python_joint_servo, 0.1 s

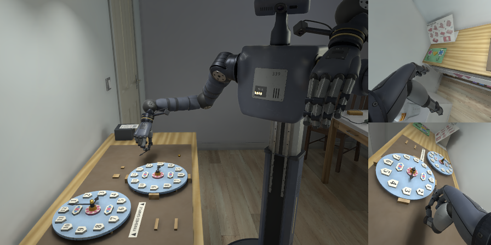R joints -39 38 47 102 83 -71 -51, 279 -523 91, -3 7 -100, 93 37 0, 3, tips 18 33 106, 18 58 108, 7 45 64, -10 42 57, -22 42 52. L joints 89 64 -55 122 76 -98 52, 475 268 456, 0 0 -100, -100 0 0, 96, tips 15 12 123, 21 -106 124, 4 -106 125, -12 -107 122, -28 -104 102. Torso joints 807. Base. Camera 1042 403 607, -71 -64 -30, -66 75 -2
right.servo_j([-0.689, 0.663, 0.815, 1.779, 1.445, -1.232, -0.890])
right.gripper.move(0.003)
right.move_thumb(0.018, 0.033, 0.106)
right.move_index(0.018, 0.058, 0.108)
right.move_middle(0.007, 0.045, 0.064)
right.move_ring(-0.010, 0.042, 0.057)
right.move_little(-0.022, 0.042, 0.052)
left.servo_j([1.547, 1.109, -0.953, 2.123, 1.331, -1.717, 0.906])
left.gripper.move(0.096)
left.move_thumb(0.015, 0.012, 0.123)
left.move_index(0.021, -0.106, 0.124)
left.move_middle(0.004, -0.106, 0.125)
left.move_ring(-0.012, -0.107, 0.122)
left.move_little(-0.028, -0.104, 0.102)
torso.move(0.807)
base.move(0.000, 0.000, 0.000)

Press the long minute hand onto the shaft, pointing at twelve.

right.servo_j([-0.684, 0.551, 0.757, 1.983, 1.167, -1.107, -0.459])
right.gripper.move(0.000)
right.move_thumb(0.018, 0.036, 0.105)
right.move_index(0.019, 0.055, 0.106)
right.move_ring(-0.011, 0.042, 0.057)
right.move_little(-0.021, 0.041, 0.052)
left.servo_j([1.546, 1.109, -0.953, 2.123, 1.331, -1.716, 0.906])
